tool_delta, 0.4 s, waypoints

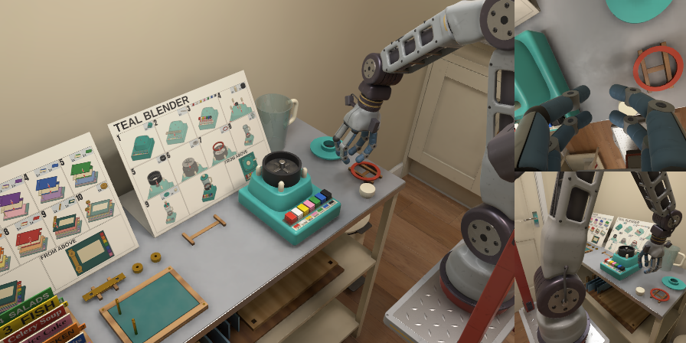R 268 808 1066, -19 98 -7, 90 20 40, 22, tips 18 -19 147, 18 19 147, -18 19 146, -18 -19 146. Base. Camera 924, 2 63 77, 100 -2 0

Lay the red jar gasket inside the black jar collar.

R493559514508486591500t500500500i500500500m500500500r500500500 B500500500
